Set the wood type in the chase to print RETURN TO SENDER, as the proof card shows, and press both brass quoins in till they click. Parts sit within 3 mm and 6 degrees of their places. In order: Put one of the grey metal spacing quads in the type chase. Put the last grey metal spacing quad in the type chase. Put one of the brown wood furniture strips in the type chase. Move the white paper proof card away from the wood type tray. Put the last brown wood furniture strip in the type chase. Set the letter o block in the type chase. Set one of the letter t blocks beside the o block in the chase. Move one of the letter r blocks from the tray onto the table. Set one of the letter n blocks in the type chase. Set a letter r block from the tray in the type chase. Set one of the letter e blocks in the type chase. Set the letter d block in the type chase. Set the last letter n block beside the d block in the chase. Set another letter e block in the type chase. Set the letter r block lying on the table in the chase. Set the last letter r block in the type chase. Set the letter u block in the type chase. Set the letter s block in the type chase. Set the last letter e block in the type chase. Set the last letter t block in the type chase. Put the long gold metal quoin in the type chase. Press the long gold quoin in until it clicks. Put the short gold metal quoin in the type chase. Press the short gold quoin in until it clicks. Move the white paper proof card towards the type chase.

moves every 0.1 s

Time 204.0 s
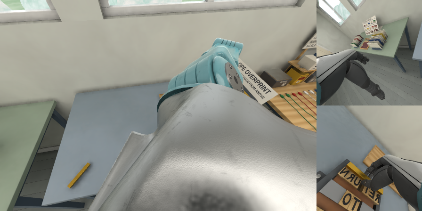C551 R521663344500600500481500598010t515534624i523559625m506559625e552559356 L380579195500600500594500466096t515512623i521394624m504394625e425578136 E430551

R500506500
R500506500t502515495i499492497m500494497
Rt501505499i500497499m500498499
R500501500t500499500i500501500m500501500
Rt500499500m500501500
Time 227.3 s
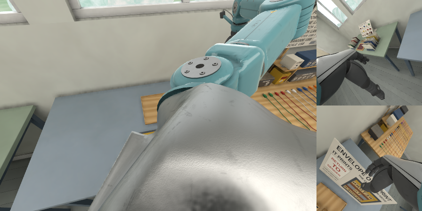C550 R587593412459590486587543522032t515523625i524570625m506570625e572528342 L380579195500600500594500466096t515512623i521394624m504394625e425578136 E430551

R540507488503506500500
R524507493502504500500
R511505497
hold
hold
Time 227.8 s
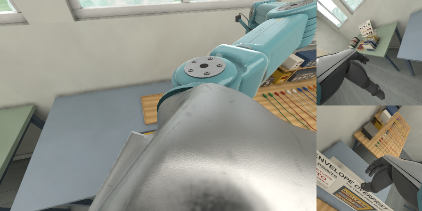C550 R599596409458590491589543518032t515523625i524570625m506570625e575532339 L380579195500600500594500466096t515512623i521394624m504394625e425578136 E430551

hold
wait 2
R499500501
hold
R499499500
hold
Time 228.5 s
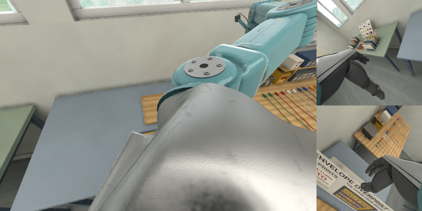C551 R599596409458591491589543518032t515523625i524570625m506570625e574531339 L380579195500600500594500466096t515512623i521394624m504394625e425578136 E430551

hold
hold
R494512499
R487524497t500505500i500497500m500497500
R484529496t500507500i500495500m500495500
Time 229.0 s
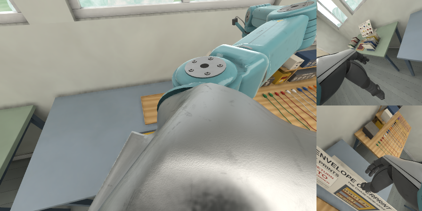C550 R597599409458590491589543518032t515523625i524570625m506570625e575533338 L380579195500600500594500466096t515512623i521394624m504394625e425578136 E430551

R485528496t500507500m500495500
R488523497i500495500m500495500
R491516498t500504499i500498500m500498500
R495508499t501511497i499495499m500495498
Rt500502500i500499500m500499500
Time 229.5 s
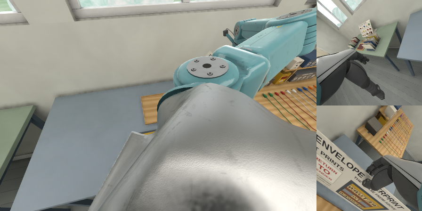C551 R590611407458591491589543518014t515534624i523563625m506563625e577535337 L380579195500600500594500466096t515512623i521394624m504394625e425578136 E430551

Rt500497500i500499500
R500500500t499497501i501499500m500499501
Rt500502500i500496500m500495500
Ri500496500
Rt500504500i500496500m500495500
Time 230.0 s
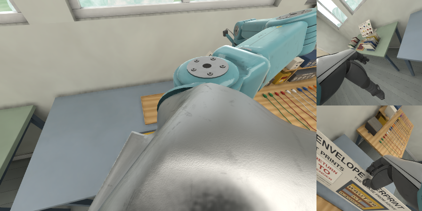C550 R590611407458591491589543518008t515535624i524559625m506558625e577535337 L380579195500600500594500466096t515512623i521394624m504394625e425578136 E430551

Rt500503500i500496500m500495500
Rt500503500i500496500m500495500
Rt500503500i500495500m500500499
Rt500503500i500495500m500501499
Rt500504499i499498499m500496499
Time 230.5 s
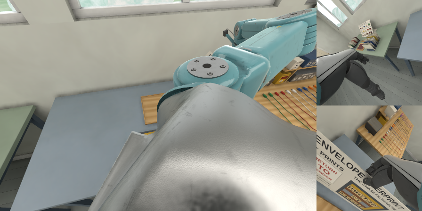C551 R591611407458591491589543518001t515539624i524555626m506555625e577535337 L380579195500600500594500466096t515512623i521394624m504394625e425578136 E430551

Rt502517493i498492496m499489496
Rt503529485i496486492m498484492
Rt504532482i496484492m498483490
Rt504531483i496484492
Ri498484493
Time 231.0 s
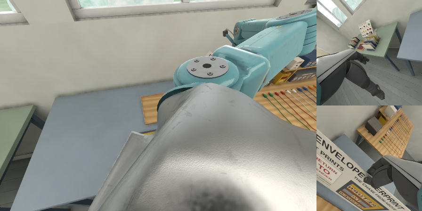C551 R590611407458591491589543518000t515542623i519553624m507553625e577535337 L380579195500600500594500466096t515512623i521394624m504394625e425578136 E430551

Ri501483493
Rm498483491
hold
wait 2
R495497499501500498500
R490494498501500496500
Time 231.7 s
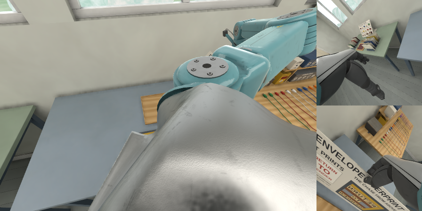C551 R590610407459591492589541519000t515541623i520553625m507553625e577535336 L380579195500600500594500466096t515512623i521394624m504394625e425578136 E430551

R483491497501500493500
R477488495502500490500
R471486494502500488500
R469485493502500488500t503531483m498482489
R479480495502500493500
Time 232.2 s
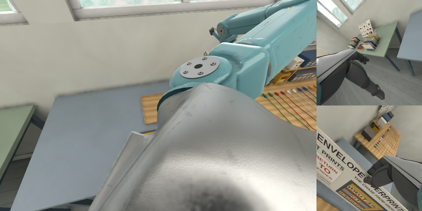C551 R578605404477597495595524520000t515541623i520553625m506553625e576523335 L380579195500600500594500466096t515512623i521394624m504394625e425578136 E430551

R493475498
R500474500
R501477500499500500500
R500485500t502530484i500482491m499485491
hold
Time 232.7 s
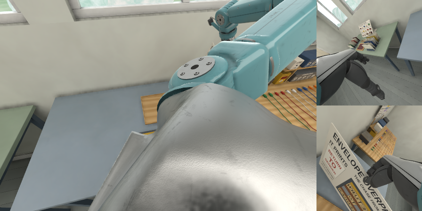C551 R576594404479598496596521520000t518542623i520554625m506550624e575517332 L380579195500600500594500466096t515512623i521394624m504394625e425578136 E430551

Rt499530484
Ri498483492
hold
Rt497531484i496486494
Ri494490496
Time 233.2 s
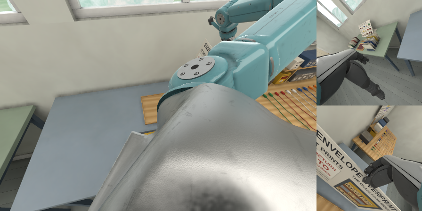C551 R576593404479598495596521520000t519540624i528552625m507551625e575517332 L380579195500600500594500466096t515512623i521394624m504394625e425578136 E430551

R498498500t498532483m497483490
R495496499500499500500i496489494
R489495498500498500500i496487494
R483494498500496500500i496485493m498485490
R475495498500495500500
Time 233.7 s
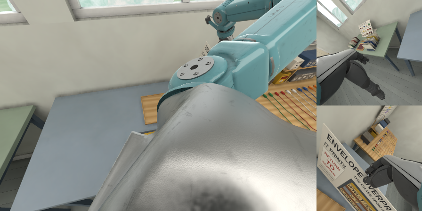C551 R572592403479598495595521523000t516541624i525554625m506551625e575516332 L380579195500600500594500466096t515512623i521394624m504394625e425578136 E430551

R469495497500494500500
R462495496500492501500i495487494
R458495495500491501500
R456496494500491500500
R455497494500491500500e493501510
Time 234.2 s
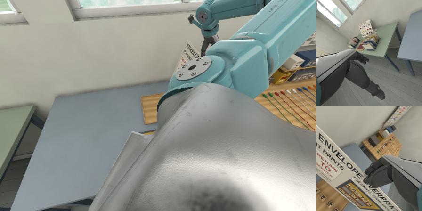C551 R552590401480598492591521536000t515541623i525553625m507552625e572514335 L380579195500600500594500466096t515512623i521394624m504394625e425578136 E430551

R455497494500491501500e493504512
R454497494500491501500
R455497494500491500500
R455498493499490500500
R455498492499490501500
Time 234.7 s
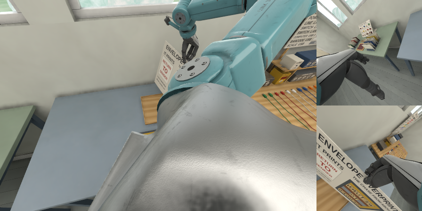C551 R530589398482598490584521550000t515541623i525553625m507552625e567515342 L380579195500600500594500466096t515512623i521394624m504394625e425578136 E430551

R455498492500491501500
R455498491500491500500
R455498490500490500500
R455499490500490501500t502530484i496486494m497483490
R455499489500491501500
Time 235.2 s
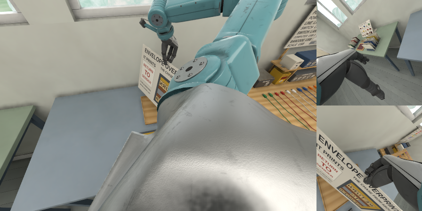C551 R504588393484598486573521565000t515541623i525553625m507552625e558520352 L380579195500600500594500466096t515512623i521394624m504394625e425578136 E430551

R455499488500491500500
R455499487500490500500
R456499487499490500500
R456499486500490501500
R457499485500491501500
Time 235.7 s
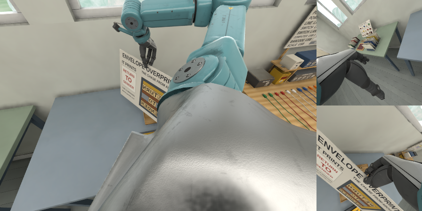C551 R481588386487598483560521577000t515541624i526553625m507552625e544532362 L380579195500600500594500466096t515512623i521394624m504394625e425578136 E430551

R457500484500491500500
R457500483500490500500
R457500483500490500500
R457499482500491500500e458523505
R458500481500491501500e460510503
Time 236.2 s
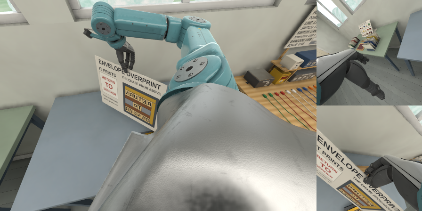C551 R458588377490598481547521586000t515541624i526553625m507552625e523548367 L380579195500600500594500466096t515512623i521394624m504394625e425578136 E430551

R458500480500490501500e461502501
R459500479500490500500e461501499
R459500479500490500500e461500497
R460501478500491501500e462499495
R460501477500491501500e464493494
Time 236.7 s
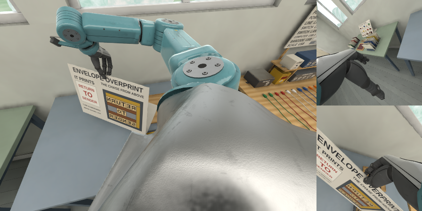C551 R436589366494598480531521593000t515541624i526553625m507552625e502548366 L380579195500600500594500466096t515512623i521394624m504394625e425578136 E430551

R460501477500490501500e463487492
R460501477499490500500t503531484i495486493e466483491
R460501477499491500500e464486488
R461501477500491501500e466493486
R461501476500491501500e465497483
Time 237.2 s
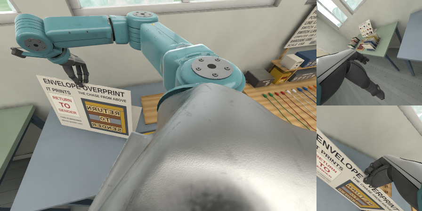C551 R415590354497598479514522597000t516541624i526553625m507552625e483542360 L380579195500600500594500466096t515512623i521394624m504394625e425578136 E430551

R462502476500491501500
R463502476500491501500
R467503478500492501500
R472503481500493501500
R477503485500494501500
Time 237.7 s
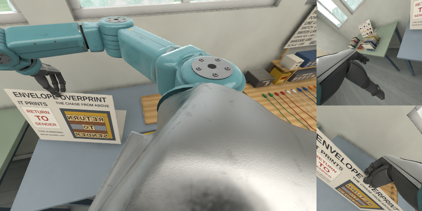C550 R397592342500598478499522598000t516541624i526553625m507552625e467543350 L380579195500600500594500466096t515512623i521394624m504394625e425578136 E430551

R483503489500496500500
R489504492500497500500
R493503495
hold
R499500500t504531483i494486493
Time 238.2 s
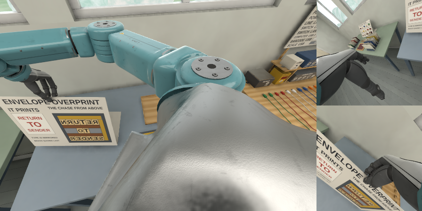C551 R391593338501598478495522597000t516541624i526553625m507552625e462543346 L380579195500600500594500466096t515512623i521394624m504394625e425578136 E430551

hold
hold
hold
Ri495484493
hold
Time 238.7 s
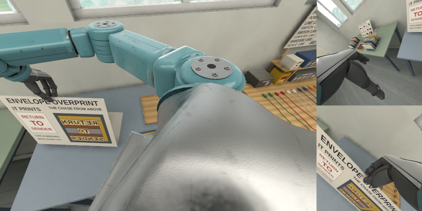C551 R391594338501598478495522597000t516541623i524554625m507552625e462544346 L380579195500600500594500466096t515512623i521394624m504394625e425578136 E430551

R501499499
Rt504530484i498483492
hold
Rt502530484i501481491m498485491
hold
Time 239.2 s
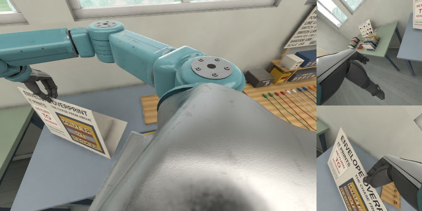C551 R391594338501598478495522597000t518541623i517554625m506549624e462544346 L380579195500600500594500466096t515512623i521394624m504394625e425578136 E430551

hold
R500506500t500530484m499488492
R500513500
R500518500
R500518500t499530484
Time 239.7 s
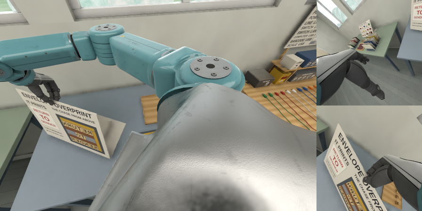C551 R391598338501598478495522597000t518541623i519554625m505549624e462546346 L380579195500600500594500466096t515512623i521394624m504394625e425578136 E430551

R501517500
R500514502
R500514511496500499500t498530484e504503503
R499517520491499499500e507504506
R497520524489499499500t503531483i500483492
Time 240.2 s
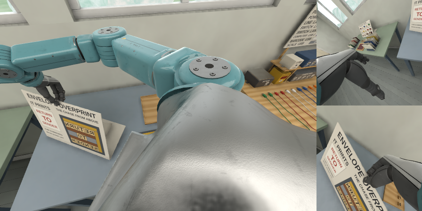C550 R391603343501596473495527596000t517541623i519554625m505549623e463548348 L380579195500600500594500466096t515512623i521394624m504394625e424578137 E430551

R496521524489500499500
R497518521489500499500
R499513518491500499500t499524489i497486494m500490494
R501508513t499509497i498496498m500496498
Rt499500500i499501500m500501500
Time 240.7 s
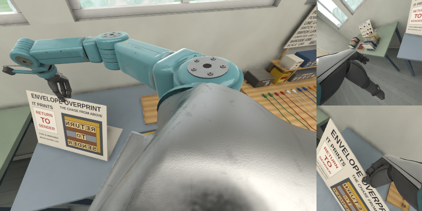C550 R390609352501591458494542591000t520540624i522553625m506549623e464551348 L380579195500600500594500466096t515512623i521394624m504394625e424578137 E430551

R501508504500500499500t499500499i500503500m500502500
Rt499501499i500504501m500503501
R501502501t500501499i500504500m499503500
Rt499497500i500506501m499507501
Rt497489500i500511500m500514501
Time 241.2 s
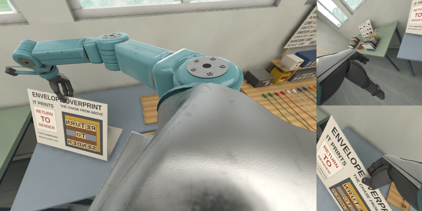C550 R391610353502591458495542591005t520536624i522558625m505554624e464551347 L380579195500600500594500466096t515512623i521394624m504394625e425578136 E430551

Rt496484500i501512500m501516501
Rt495485499
Rt497493500
Rt499500500
R500499500
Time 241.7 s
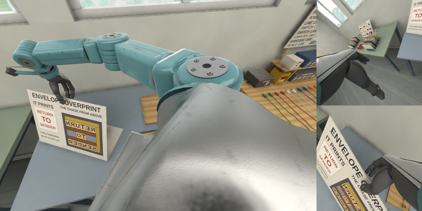C550 R391611353502591458495542591035t515520624i523570625m506569625e464551347 L380579195500600500594500466096t515512623i521394624m504394625e425578136 E430551

R500495503t501503500
R499489506m501501500
R499479512
R499471516
R499468518
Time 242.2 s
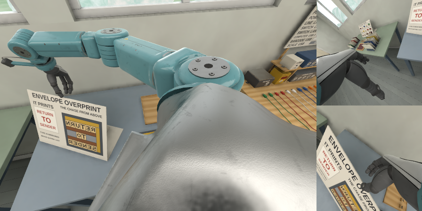C550 R390604356502591458495542591032t515523624i523570625m507570625e464548347 L380579195500600500594500466096t515512623i521394624m504394625e425578136 E430551

R499470517
R499482510
R500494504
hold
hold
R500500500
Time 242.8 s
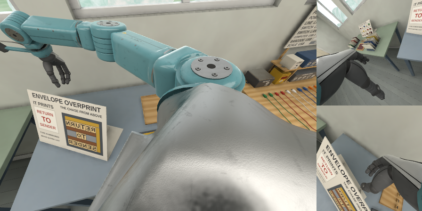C551 R390594362502591458495542591032t515523624i523570625m507570625e463543347 L380579195500600500594500466096t515512623i521394624m504394625e425578136 E430551

R501501497500505500500
R503502493500513500500
R504505491500519500500
R504507490500521500500e502502502
R503512489500517500500
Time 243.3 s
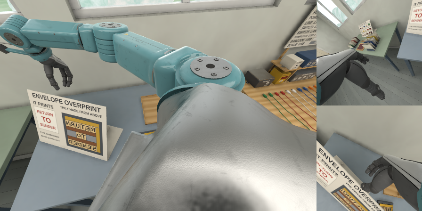C550 R391596359494591458513542590032t515523624i523570625m507570625e464545348 L380579195500600500594500466096t515512623i521394624m504394625e425578136 E430551

R500517488
R497522487t500504500i500496500m500496500
R496525486
R496525486i500496500m500496500
R497520489500501500500t500503500i500496500m500496500
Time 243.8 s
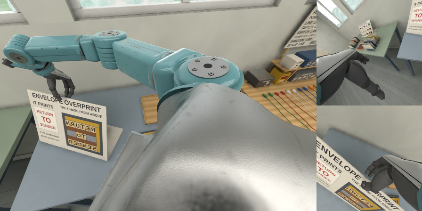C550 R390607352489591459523542588025t515527624i523566625m507567625e463550346 L380579195500600500594500466096t515512623i521394624m504394625e425578136 E430551

R498513493t500503500i500496500m500496500
R499505497500500500500i500495500m500496500
Rt500503500i500495500m500496500
Rt500503500i500495500m500496500
Rt499503500i500495500m500496500
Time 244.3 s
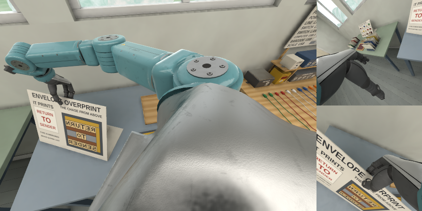C550 R389611350489591459523542588014t516531624i523559625m507561625e462552345 L380579195500600500594500466096t515512623i521394624m504394625e425578136 E430551

Rt499503500i500495500m500496500
Rt500503500i500495500m500496500
Rt500504500i500495500m500496500
Rt500504500i500500499m500496500
Rt500504500i500501499m500495500
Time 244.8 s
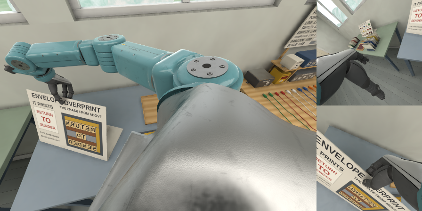C551 R390611350489591459523542588005t515535624i524554626m507555625e462552345 L380579195500600500594500466096t515512623i521394624m504394625e425578136 E430551

Rt500504500
Rt500504500m500501500
Rt500505498i500498499m499497498
Rt502517493i498492497m499490495
Rt504528486i497486494m498483490
Rt504530484i497485493m498482489
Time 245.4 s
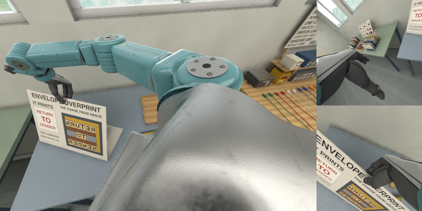C551 R390611350489591459523542588000t515541623i523553624m507553625e462552345 L380579195500600500594500466096t515512623i521394624m504394625e425578136 E430551

R500500500m497482489
R500499499m498482490
R499497496502500499500i495487494
R497494491504500499500
R495491483507500498500
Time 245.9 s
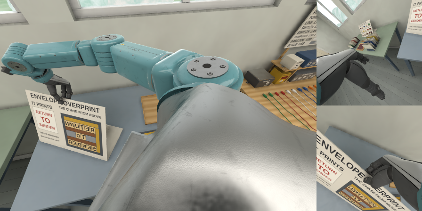C551 R389610348490592462524539589000t516541623i525553624m506553625e461551344 L380579195500600500594500466096t515512623i521394624m504394625e425578136 E430551

R494488476509500498500
R492486471511500497500
R492485470512500497500e481488479
R495485479508500498500
R498485492503500499500
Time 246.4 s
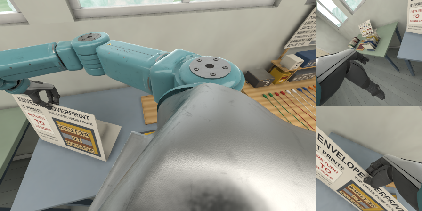C550 R386603336494598479525522594000t516541623i524553624m506552625e454547336 L380579195500600500594500466096t515512623i521394624m504394625e425578136 E430551

R501488500500498499500
R503490503499496500500
R504494503499494500500
R505496502500493500500
R506498502500491500500
